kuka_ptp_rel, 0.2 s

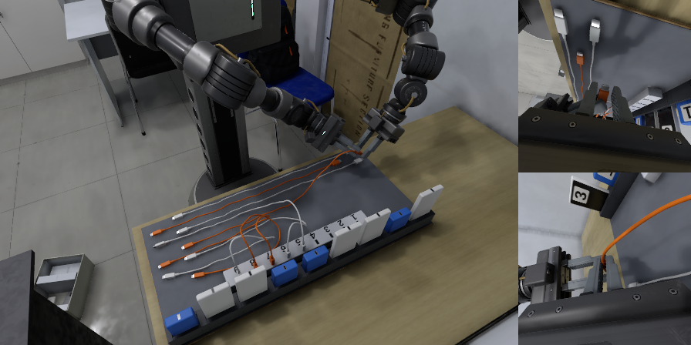R joints 80 -17 -134 86 -1 -68 10, 530 198 862, 79 48 -37, -3 -57 -82, 8. L joints 76 45 -94 89 -53 17 40, 536 225 853, -3 -57 -82, 100 -6 0, 25. Torso joints 745. Base. Camera 1014 -352 1529, -61 29 -74, 47 88 -5

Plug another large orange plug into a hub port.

R: GRIP(0.0)
L: PTP_REL {A1 0.18, A2 0.20, A3 0.05, A4 0.16, A5 -0.17, A6 0.12, A7 0.03}
L: GRIP(29.8)
